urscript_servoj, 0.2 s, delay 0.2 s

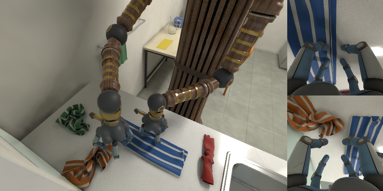R joints 16 53 -71 67 44 -83 -98, 797 -26 1040, 13 2 -99, -79 60 -10, 70, tips 0 -45 179, 45 0 179, 0 45 179, -45 0 179. L joints 1 11 -25 90 5 -99 78, 589 53 929, 0 0 -100, -60 -80 0, 58, tips 0 39 179, 40 1 178, -1 -39 179, -38 0 179. Torso joints 636. Camera 936 250 1701, -53 -40 -75, -61 79 0
servoj([0.2720, 0.9177, -1.2458, 1.1680, 0.7655, -1.4563, -1.7033]) # right
rq_move(164) # right
set_thumb([0.000, -0.045, 0.179]) # right
set_index([0.045, 0.000, 0.179]) # right
set_middle([0.000, 0.045, 0.179]) # right
set_ring([-0.045, 0.000, 0.179]) # right
servoj([0.0129, 0.1992, -0.4387, 1.5653, 0.0850, -1.7364, 1.3576]) # left
rq_move(179) # left
set_thumb([0.000, 0.039, 0.179]) # left
set_index([0.040, 0.001, 0.178]) # left
set_middle([-0.001, -0.039, 0.179]) # left
set_ring([-0.038, 0.000, 0.179]) # left
set_torso([0.636])

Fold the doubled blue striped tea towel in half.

servoj([0.0117, 0.2094, -0.4367, 1.5495, 0.0908, -1.7348, 1.3565]) # left
rq_move(199) # left
set_thumb([0.000, 0.030, 0.179]) # left
set_index([0.032, 0.000, 0.179]) # left
set_middle([0.000, -0.031, 0.179]) # left
set_ring([-0.028, 0.000, 0.179]) # left
